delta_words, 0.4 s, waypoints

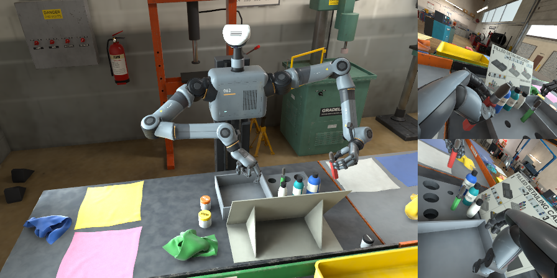R 141 810 1070, 0 100 -1, 79 -1 -61, 74, tips 16 2 123, 28 92 125, 6 93 125, -13 40 67. L 544 805 1142, -87 48 -10, -9 5 99, 16, tips 16 -32 124, 25 -65 124, 6 -65 125, -14 -42 56. Base. Camera 1782, -2 50 87, 100 4 0

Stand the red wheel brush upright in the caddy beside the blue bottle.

R right 0 open 1t500500500i500500500m500500500r500500500 L left 57 down 2 away 13 tipnear 3 ccw 22 tipleft 13 close 15t503479493i499510497m500510496r500500500 B500500500
